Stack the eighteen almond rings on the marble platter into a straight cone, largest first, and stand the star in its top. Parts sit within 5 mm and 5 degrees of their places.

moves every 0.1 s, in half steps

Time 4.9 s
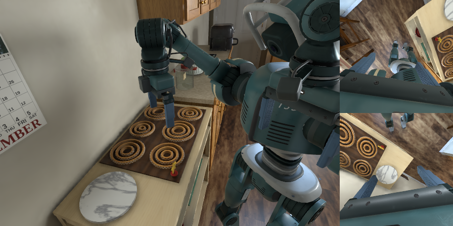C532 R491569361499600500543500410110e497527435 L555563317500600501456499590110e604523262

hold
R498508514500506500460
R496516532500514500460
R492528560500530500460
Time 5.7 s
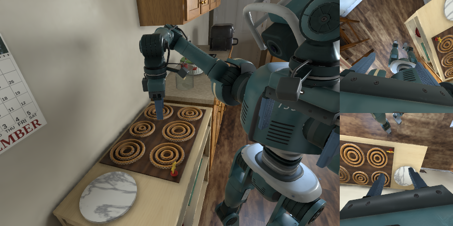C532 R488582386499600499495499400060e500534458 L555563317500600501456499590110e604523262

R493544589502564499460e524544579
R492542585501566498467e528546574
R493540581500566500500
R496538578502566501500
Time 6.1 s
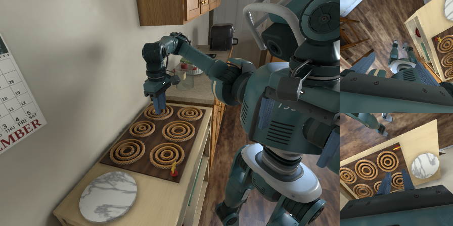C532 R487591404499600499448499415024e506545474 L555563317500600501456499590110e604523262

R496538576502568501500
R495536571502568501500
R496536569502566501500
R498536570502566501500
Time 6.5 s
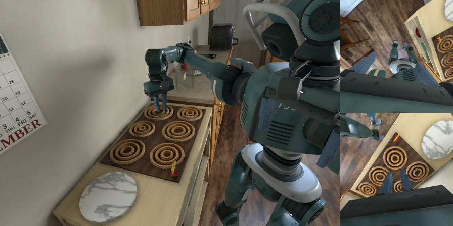C532 R486599420499600500413499451022e513559486 L555563317500600501456499590110e604523262

R498534570502566501500
R496532567500566500500
R497534565501566498500
R499534566502566499500
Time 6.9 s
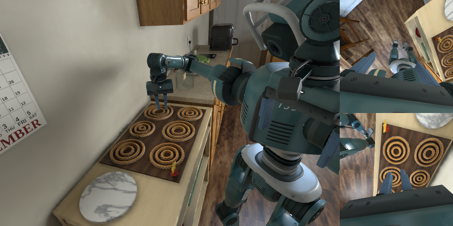C532 R485607434500600500400500498022e522575493 L555563317500600501456499590110e604523262

R499532566502566501500e552550522
R499532564502566501500e553536518
R501532565502566501500e555524517
R499532564502566501500e557514518
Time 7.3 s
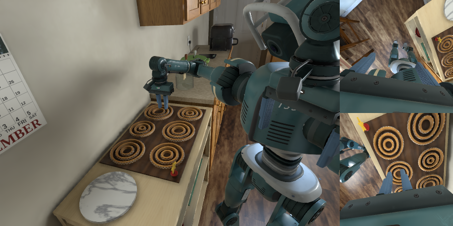C532 R485614449500600500412500547022e534584497 L555563317500600501456499590110e604523262

R499532564500566500500e558502516
R499532564500566500500e560488516
R501532565502566501500e555480513
R501532565502566501500e549484509
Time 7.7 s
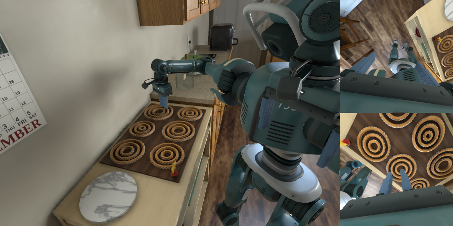C532 R485621463500600500445500584022e547583501 L555563317500600501456499590110e604523262

R501532565502566501500e544498506
R503534567500566500500
R503534567500566500500
R503534567502566501500
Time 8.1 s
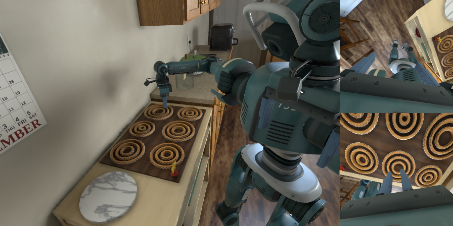C532 R486628477501600500493500600022e555583501 L555563317500600501456499590110e604523262

R504536569502566501500e527508499
R504536571502566501500e527512499
R504536571500564500500e523512498
R505536574500564500500e517508498
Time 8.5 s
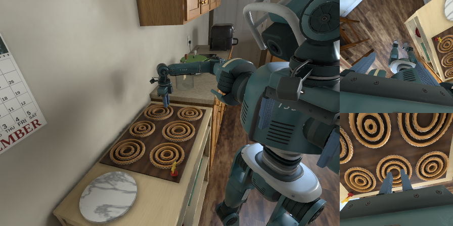C532 R487636493501600499541500591022e561584501 L555563317500600501456499590110e604523262

R506538576502566501500e517508498
R507540581502566501500e509510498
R508542585502566501500e502508499
R509546589502566501500e501510498
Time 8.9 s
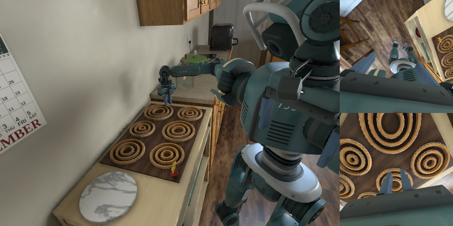C532 R489645511500600500580500560022e563586501 L555563317500600501456499590110e604523262

R509546591502564501500e494508498
R510548594502560501500e486510498
R510548594502554501500e478510498
R511552582502544501500e471514499
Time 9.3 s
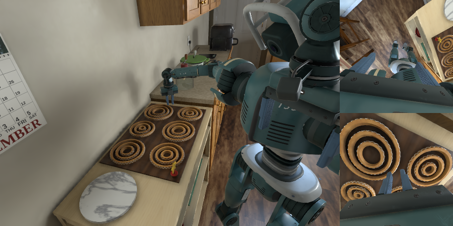C532 R491656531500600500598500520022e560589501 L555563317500600501456499590110e604523262

R508554564502532501500
R503546536500516500500
R499532512
R499518502
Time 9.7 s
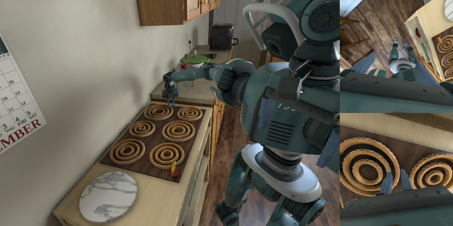C532 R492665538500600499600500510022e554591500 L555563317500600501456499590110e604523262

R500508500502500501500
R500504500
hold
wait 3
R498500499
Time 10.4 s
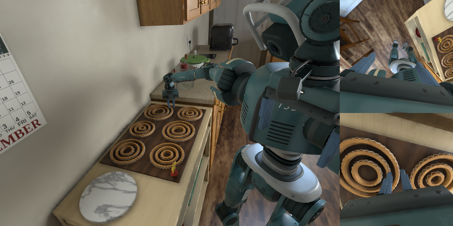C532 R492666538500600500600500510022e554591500 L555563317500600501456499590110e604523262

hold
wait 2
R500502500
R500506500
R501510502
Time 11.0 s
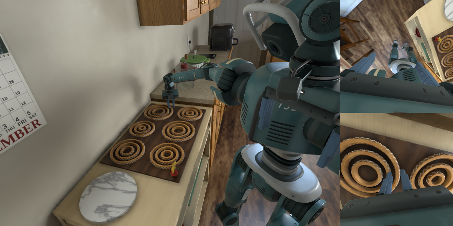C532 R492666538500600500600500510022e554591500 L555563317500600501456499590110e604523262

R501510502
R501510502
R501510502
R501512502
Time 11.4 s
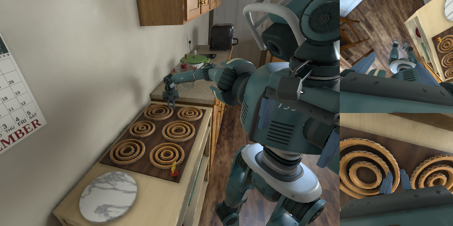C532 R492669538500600500600500510022e553592500 L555563317500600501456499590110e604523262

R500512500
R500510500
R500510500
R500512500
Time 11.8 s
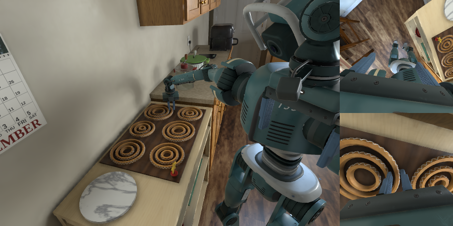C532 R492671538500600500600500510022e552593499 L555563317500600501456499590110e604523262

R500512500
R500510500
R500506500
R500506500
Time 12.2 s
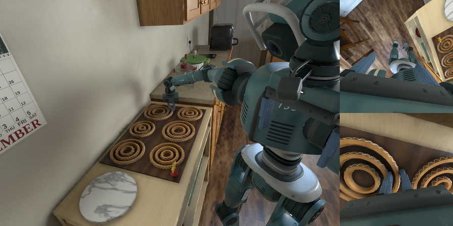C532 R492673538500600500600500510022e551593499 L555563317500600501456499590110e604523262

R500506500
R499506502e501508496
R499506502
R500506500
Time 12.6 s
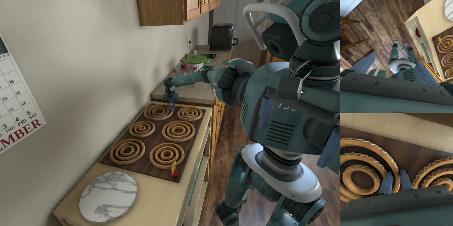C532 R492674538500600500600500509022e551595499 L555563317500600501456499590110e604523262

R501506498
R501506498
R500500500
hold
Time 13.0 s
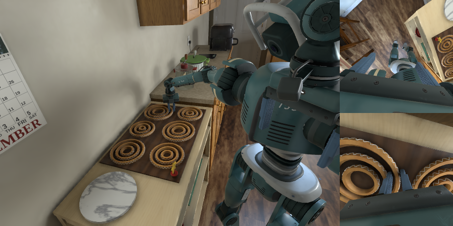C532 R492675538500600500600500509022e551595499 L555563317500600501456499590110e604523262

hold
hold
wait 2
R500500500500500500486
hold
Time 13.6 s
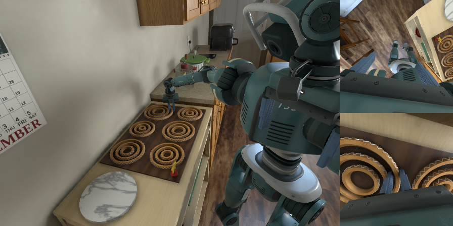C532 R492675538500600500600500510016e551595499 L555563317500600501456499590110e604523262

hold
hold
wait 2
R500484500499500502504
R501464498
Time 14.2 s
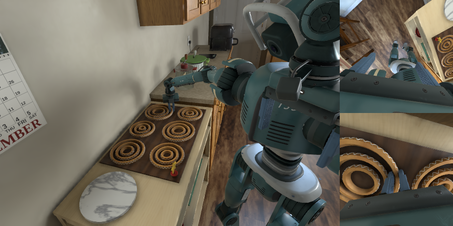C532 R492673539500600500600500510015e552594499 L555563317500600501456499590110e604523262

R495438486500498500500
R489426470500496500500e525476507
R477448438500492500500e522486504
R466480410500490500500e508496502
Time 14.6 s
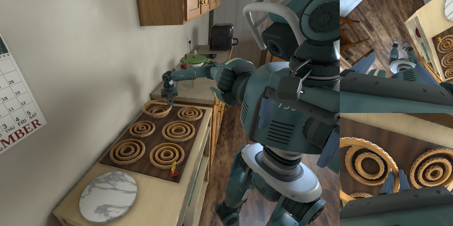C532 R490661531500600500599500513015e556590500 L555563317500600501456499590110e604523262

R462496396500486500500e496502501
R460500396498484499500
R460500396498484501500
R462498396498482501500
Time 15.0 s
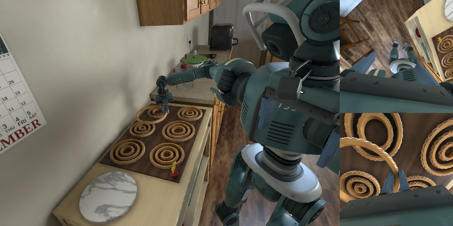C532 R481660509500600500597500524015e554589500 L555563317500600501456499590110e604523262

R462498395499480502500e463492498
R460500394500480500500e454492496
R459498398500478500500e441478495
R461496398498478501500e432460492
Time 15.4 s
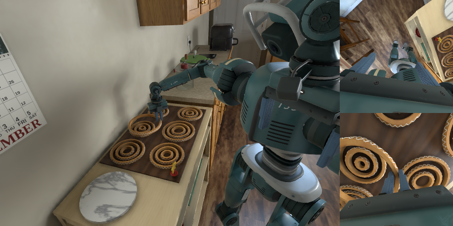C532 R472660486500600501592500538015e544585500 L555563317500600501456499590110e604523262

R462498396498478501500e425454486
R462500395498478499500e419462478
R460500396500476500500
R462498396499476502500
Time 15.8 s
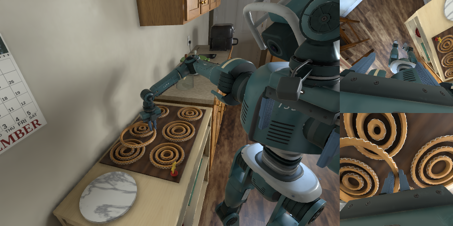C532 R464660464500600501584499554015e526577495 L555563317500600501456499590110e604523262

R462496396498476501500
R462498396498478501500
R460498396499478502500
R459498398500478500500
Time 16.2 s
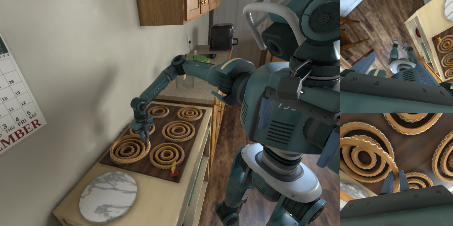C532 R455660441500600500574500568015e509574484 L555563317500600501456499590110e604523262

R460498396500480500500
R460498396499482502500
R462498396498482501500e437492417
R461498398498482501500
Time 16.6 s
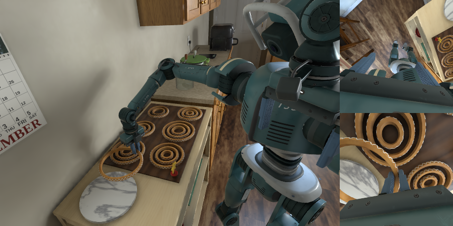C532 R447659418500600500563500578015e493572467 L555563317500600501456499590110e604523262

R461498398499484502500
R463500399499486502500
R468514413499490502500
R473528431498492499500
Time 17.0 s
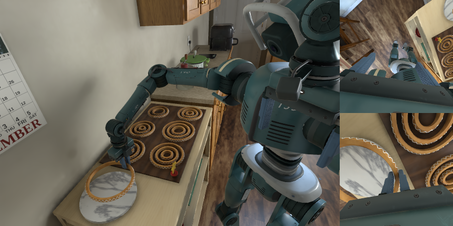C532 R439660397500600500555500584015e484574448 L555563317500600501456499590110e604523262

R485534463
R495530488
R498518501
R499508502499500502500
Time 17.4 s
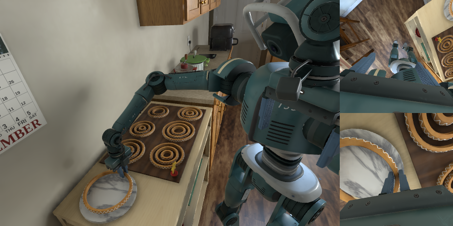C532 R437667392500600500553500585015e482578442 L555563317500600501456499590110e604523262

hold
hold
hold
R499506502
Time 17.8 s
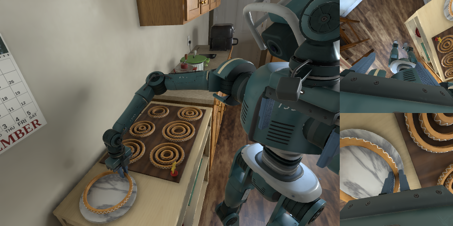C532 R437667392500600500553500585015e482578442 L555563317500600501456499590110e604523262

R498514501
R498518501
R498516499
R501514498
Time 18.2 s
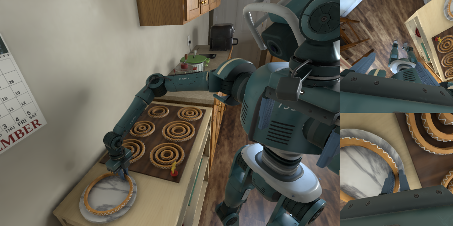C532 R437671393500600500553500585015e482580441 L555563317500600501456499590110e604523262

R500510500500500500510
R500504500500500500507
hold
hold
R499500502
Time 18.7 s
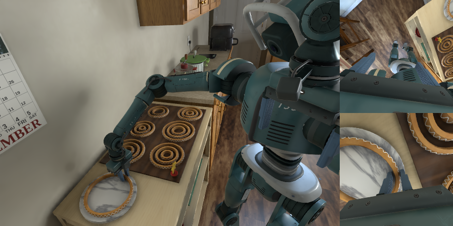C532 R437672393500600500553500585022e482581440 L555563317500600501456499590110e604523262

hold
hold
hold
R500484500
R503464503
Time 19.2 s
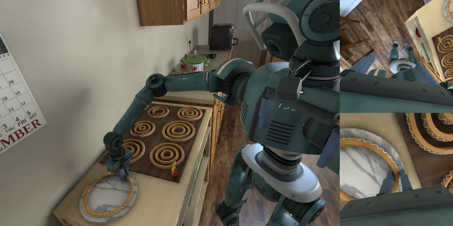C532 R437669393500600500553500585022e482580441 L555563317500600501456499590110e604523262

R515448523
R529448545500498500500
R545466572500494500500
R557488588500492500500
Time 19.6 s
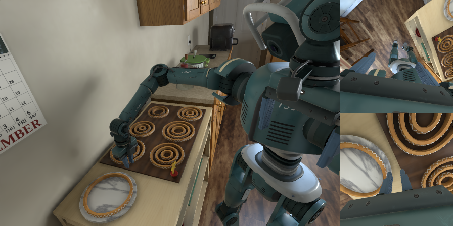C532 R444661404499600500551500586022e486574454 L555563317500600501456499590110e604523262

R561500595500490500500e549488594
R562500593501490498500
R562500593501490498500
R561502595501488498500
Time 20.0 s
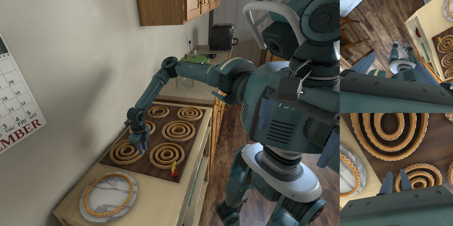C532 R458661425499600500544500590022e499572475 L555563317500600501456499590110e604523262

R561500595500488500500
R561498595500488500500
R561500595501486498500
R559500595501486498500
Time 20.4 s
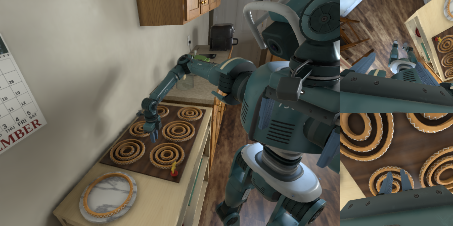C532 R471661446499600500535500594022e519575491 L555563317500600501456499590110e604523262

R561500595501488498500
R561500595500488500500e613520541
R561500595500488500500
R561500595500488500500
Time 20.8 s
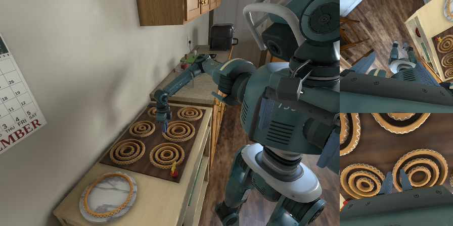C532 R484661466499600500526501597022e543579500 L555563317500600501456499590110e604523262

R559500595500488500500
R559500595500488500500e592496504
R559500595501490498500e589496499
R560502593502492499500e578496494
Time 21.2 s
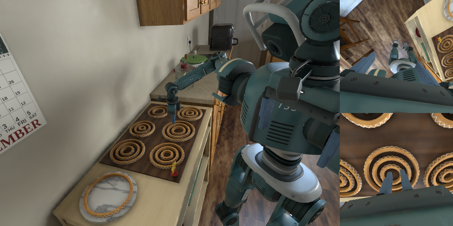C532 R497661487500600500518500598022e564578502 L555563317500600501456499590110e604523262

R554510583502492501500e562496492
R545520570500494500500e543496493
R528528543e518504496
R508530517
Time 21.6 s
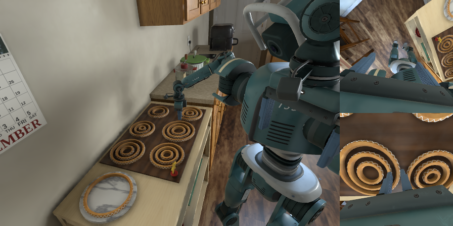C532 R506665499500600500515501599022e574578500 L555563317500600501456499590110e604523262

R499520502
R500510500
hold
hold
hold
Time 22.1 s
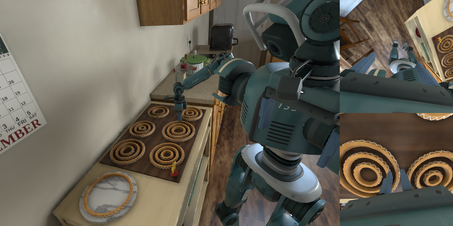C532 R506668499500600500515500599022e573578500 L555563317500600501456499590110e604523262

R502510501
R503520503
R501522502
R499520502
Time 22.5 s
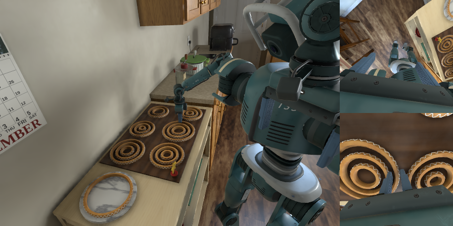C532 R506671500500600500515500599022e572579501 L555563317500600501456499590110e604523262

R500522500
R500520500
R500514500e498508499
R500508500e502510499
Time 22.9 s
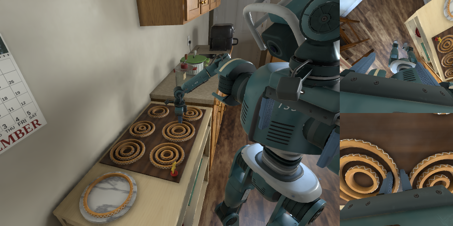C532 R506675500500600500515500599022e570580501 L555563317500600501456499590110e604523262

Re500504500
hold
R502506501500500500487
hold
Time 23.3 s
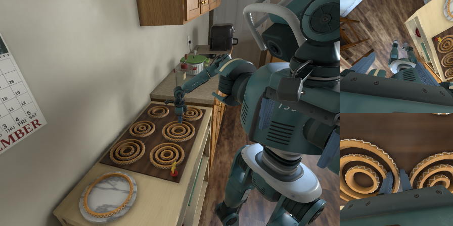C532 R506675500499600500515500599020e571581501 L555563317500600501456499590110e604523262

hold
hold
hold
R502506501501498498494
hold
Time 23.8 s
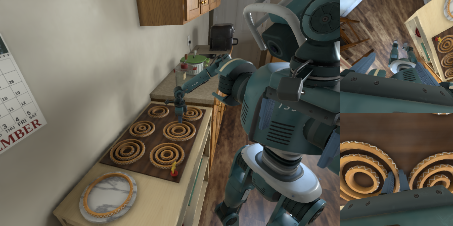C532 R506675500499600500515500599015e570580501 L555563317500600501456499590110e604523262

hold
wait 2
R502490501
R501470498
R494440492e521484497
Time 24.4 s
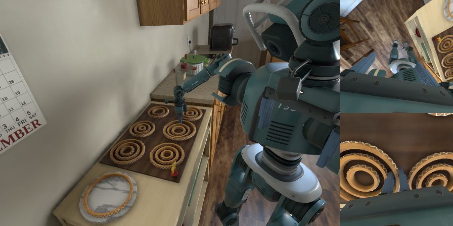C532 R506672500500600501514500599015e571579501 L555563317500600501456499590110e604523262

R489422480500502500500e521482497
R471442453500504500500e487488503
R451474427498506499500e452498508
R439492411498508499500e433508509
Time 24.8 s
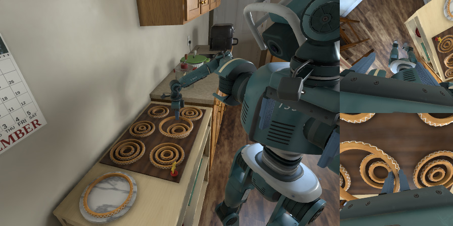C532 R500660490500600501517499599015e569577501 L555563317500600501456499590110e604523262

R440494409500508500500e422508506
R442494410500508500500e417510500
R443494412498510499500
R441496412498512501500
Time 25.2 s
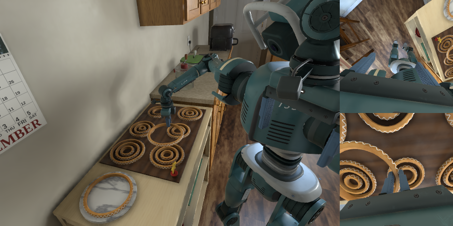C532 R487659471500600501524499597015e550578501 L555563317500600501456499590110e604523262

R442496410498512501500
R440494409499512502500
R442494410500512500500
R443496410498512499500
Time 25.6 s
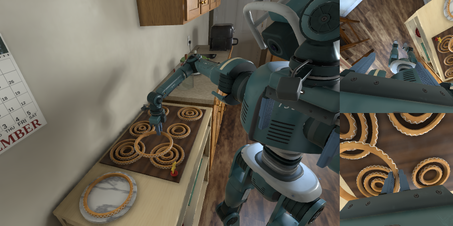C532 R474658451500600501532499595015e528576496 L555563317500600501456499590110e604523262

R441494412498512499500
R441494412500512500500
R442494410499512502500
R441494412499512502500
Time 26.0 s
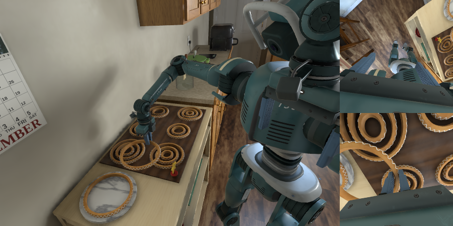C532 R461657432500600501541499591015e508574484 L555563317500600501456499590110e604523262

R441494412498510501500
R442494410498510501500e433490420 Le500502500
R441494412499510502500
R441492412499508502500
